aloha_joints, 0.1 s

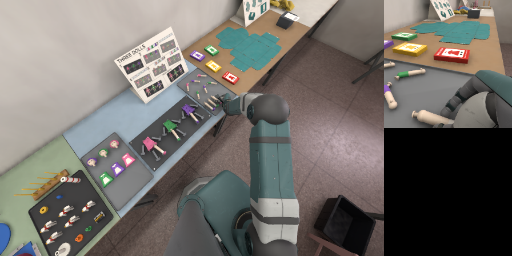R joints -52 63 90 -22 58, 450 567 819, -17 62 -76, 98 16 -8, 5, tips 15 32 124, 16 59 125, 7 44 72. Torso joints 673. Base. Head 53 66. Camera -24 221 1601, 24 33 -91, 80 -60 0
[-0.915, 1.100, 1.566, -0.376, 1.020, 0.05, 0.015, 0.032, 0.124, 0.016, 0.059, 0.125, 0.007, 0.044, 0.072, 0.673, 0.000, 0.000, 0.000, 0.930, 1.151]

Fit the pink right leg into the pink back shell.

[-0.915, 1.098, 1.567, -0.375, 1.020, 0.00, 0.015, 0.035, 0.123, 0.016, 0.056, 0.124, 0.007, 0.044, 0.069, 0.673, 0.000, 0.000, 0.000, 0.929, 1.150]
